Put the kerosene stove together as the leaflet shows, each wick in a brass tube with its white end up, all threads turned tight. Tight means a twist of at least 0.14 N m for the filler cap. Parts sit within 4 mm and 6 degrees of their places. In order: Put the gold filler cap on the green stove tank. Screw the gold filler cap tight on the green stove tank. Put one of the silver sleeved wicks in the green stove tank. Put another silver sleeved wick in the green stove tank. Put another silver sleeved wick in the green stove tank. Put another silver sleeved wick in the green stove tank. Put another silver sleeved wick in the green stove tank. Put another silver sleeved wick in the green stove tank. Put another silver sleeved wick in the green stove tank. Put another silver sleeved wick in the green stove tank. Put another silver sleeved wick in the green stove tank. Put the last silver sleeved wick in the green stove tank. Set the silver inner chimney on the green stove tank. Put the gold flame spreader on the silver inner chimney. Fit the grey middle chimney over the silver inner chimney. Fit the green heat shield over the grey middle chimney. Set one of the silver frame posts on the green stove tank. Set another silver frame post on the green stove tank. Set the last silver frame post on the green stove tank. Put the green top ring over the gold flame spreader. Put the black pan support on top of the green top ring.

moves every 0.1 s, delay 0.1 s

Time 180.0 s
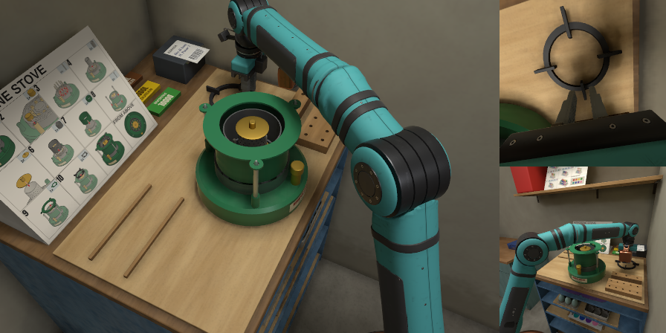C548 R502689486500600500545500589024

R500509499
R500519499
R500524499
R500521499
R500512499
hold
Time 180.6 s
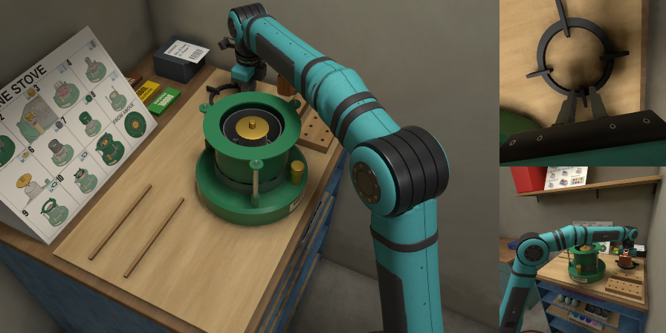C548 R502696486500600500545500589024

hold
R501499499
hold
hold
R501498499500500500476
hold
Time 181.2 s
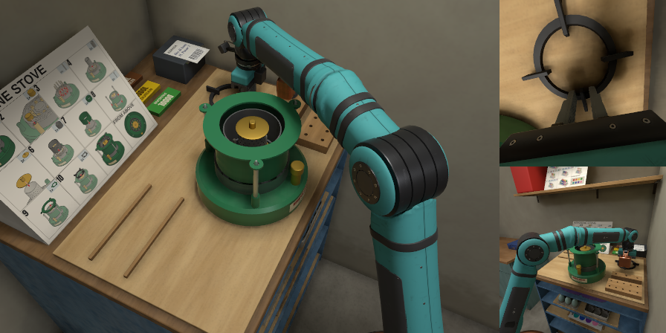C548 R502698486500600500545500589024

hold
hold
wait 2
R501482499
R501464499
R500441498
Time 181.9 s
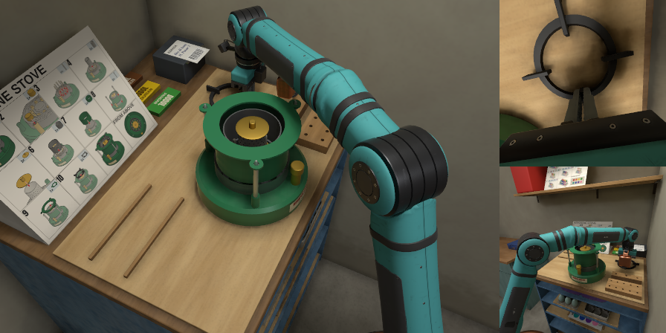C548 R502696486500600500545500589005

R501427495
R503421486
R505421475
R508427460
R509434449
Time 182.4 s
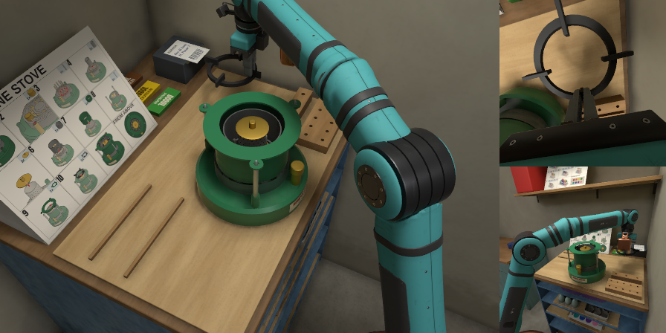C548 R503667481500600500545500589005

R511444439
R512451432
R513459427
R514465424
R515472422
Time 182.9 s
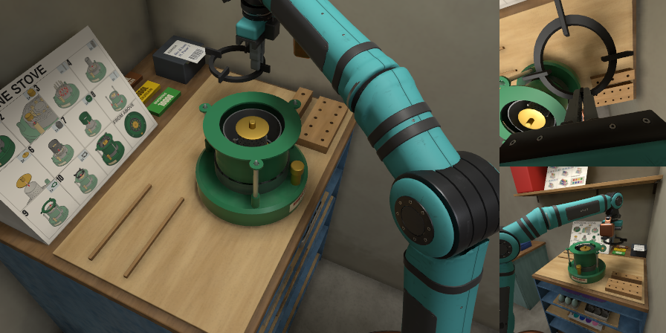C548 R508645455500600500545500589005

R515478420
R515485419
R515492420
R513503430
R511514444
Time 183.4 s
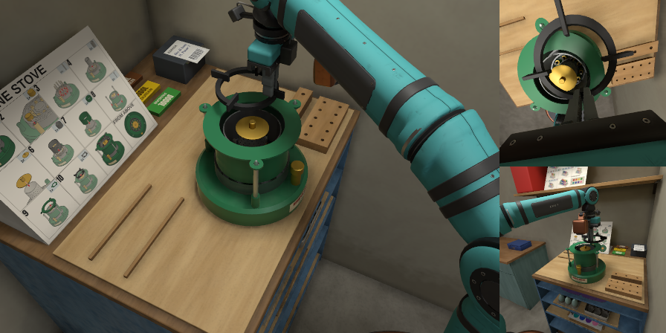C548 R514639422500600500545500589005

R506522466
R503524483
R502517493
R501509497
hold
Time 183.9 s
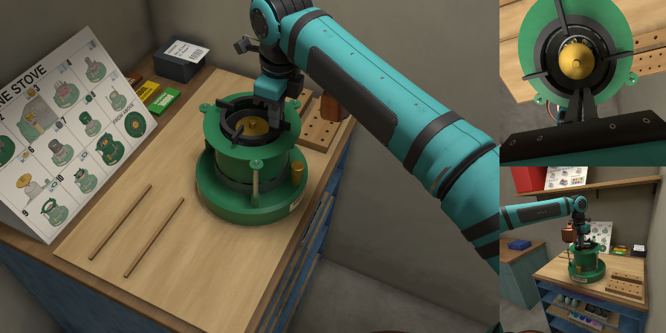C548 R516647411500600500545500589005

hold
hold
R501500500500499501500
R501503500
R501505500
R500507499
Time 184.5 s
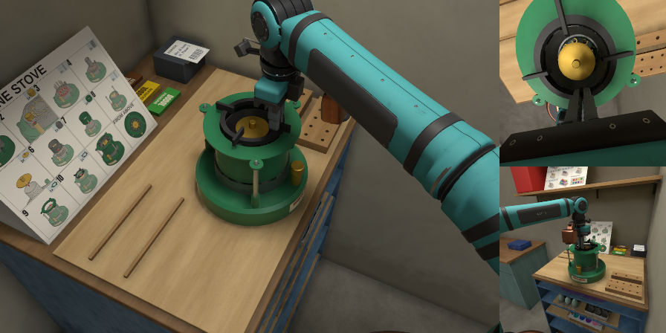C548 R516649411500600499544501590005

hold
hold
hold
hold
R501499499500500500540
R501499499500500500540
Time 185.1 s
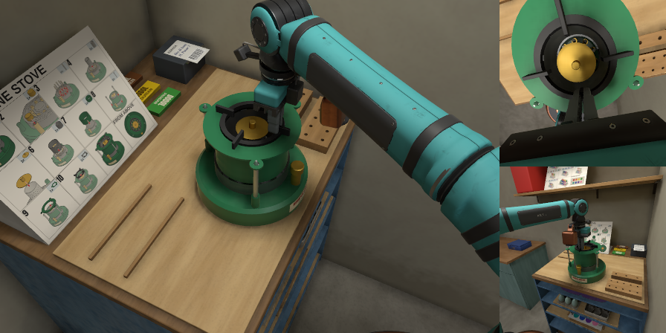C548 R516651411500600500544500590005

R501499499500500500540
hold
hold
hold
R501493498
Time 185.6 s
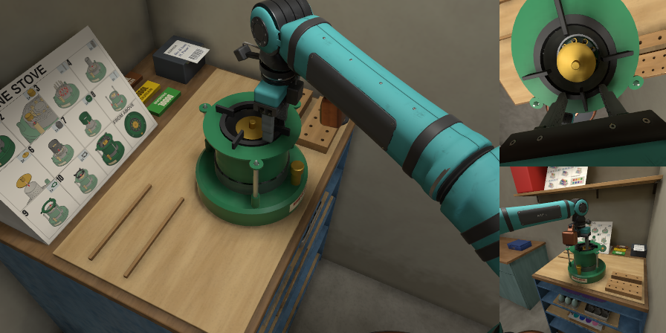C548 R516651411500600500544500590060

R502483498
R505470492
R511458483
R517450473
R522446466
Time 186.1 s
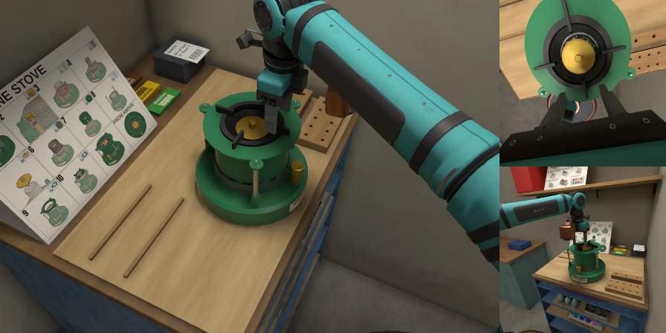C548 R518641408500600500544500590060

R522450466
R518461472
R513473480
R507486489
R504493494
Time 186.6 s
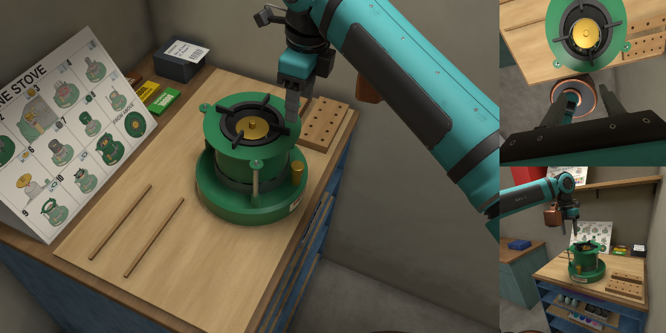C548 R525624397500600500544500590060

hold
hold
R501498499
hold
hold
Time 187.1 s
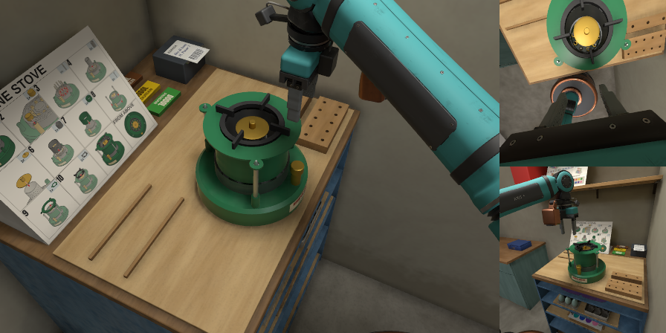C548 R525623397500600500544500590060

hold
hold
hold
hold
hold
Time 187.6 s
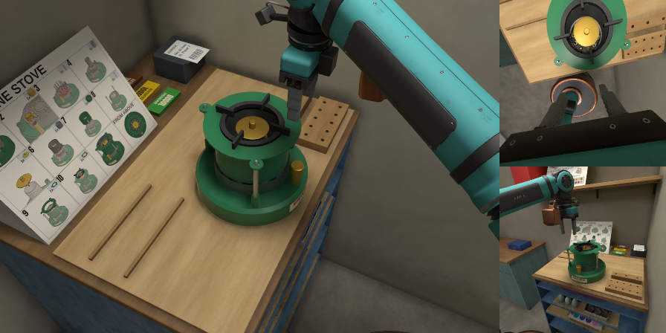C548 R525623397500600500544500590060

done
